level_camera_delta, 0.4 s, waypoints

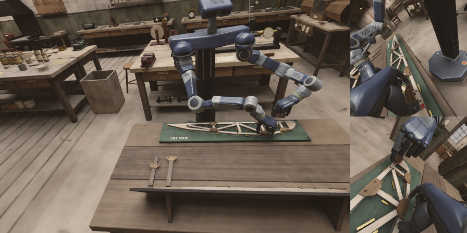R 455 760 830, 0 100 0, 99 0 -11, 43, tips 15 7 124, 15 87 125, 7 43 70, -10 41 62, -22 40 55. L 580 717 936, 0 100 0, 100 0 -9, 34, tips 15 -12 124, 15 -77 126, 6 -45 63, -10 -42 56, -22 -42 51. Base. Camera 807, -6 58 81, 99 10 0

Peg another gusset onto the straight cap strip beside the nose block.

R477473495500513500501t500500500i500500500m500500503r500500503l501499504 L501500500500500500486t501484498i501515497m500500500r500500500l500500500 B500500500
